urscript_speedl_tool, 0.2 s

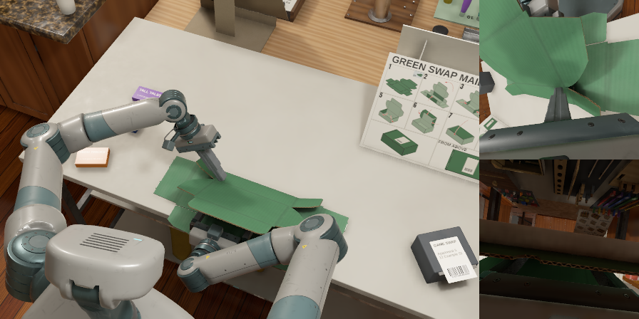R -30 1282 750, 39 22 90, -92 0 39, 128. L -70 1243 827, 46 84 -29, -81 53 26, 0. Base. Camera 1299, -1 82 58, 100 1 0

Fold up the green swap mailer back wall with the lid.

speedl(in_tool([-0.003, 0.000, 0.000, 0.00, -0.01, -0.02]), a=5) # right
rq_move(1) # right
speedl(in_tool([0.012, 0.015, 0.034, -0.07, -0.01, -0.02]), a=5) # left
rq_move(255) # left
set_base([0.000, 0.000, 0.00])
